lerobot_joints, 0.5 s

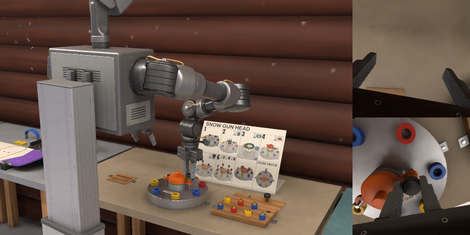R joints 74 15 -108 101 -71 -19 3, 428 -111 119, 0 1 -100, -14 -99 0, 28. L joints 83 38 -115 108 -50 -40 -28, 549 260 174, 47 0 -88, 0 -100 0, 110. Torso joints 927. Base. Camera -961 -1136 788, 76 60 -23, 62 -79 -1
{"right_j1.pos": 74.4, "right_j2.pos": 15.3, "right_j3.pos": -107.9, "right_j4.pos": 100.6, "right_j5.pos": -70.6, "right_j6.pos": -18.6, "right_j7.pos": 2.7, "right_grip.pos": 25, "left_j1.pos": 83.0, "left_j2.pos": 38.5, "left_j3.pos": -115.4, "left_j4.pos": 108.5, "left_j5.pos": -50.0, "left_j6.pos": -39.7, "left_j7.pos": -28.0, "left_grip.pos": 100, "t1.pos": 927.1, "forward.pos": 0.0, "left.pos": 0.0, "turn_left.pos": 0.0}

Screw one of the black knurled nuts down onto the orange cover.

{"right_j1.pos": 74.0, "right_j2.pos": 15.3, "right_j3.pos": -107.4, "right_j4.pos": 100.9, "right_j5.pos": -71.2, "right_j6.pos": -19.4, "right_j7.pos": 64.3, "right_grip.pos": 16, "left_j1.pos": 83.0, "left_j2.pos": 38.6, "left_j3.pos": -115.4, "left_j4.pos": 108.6, "left_j5.pos": -49.9, "left_j6.pos": -39.8, "left_j7.pos": -28.1, "left_grip.pos": 100, "t1.pos": 927.1, "forward.pos": 0.0, "left.pos": 0.0, "turn_left.pos": 0.0}
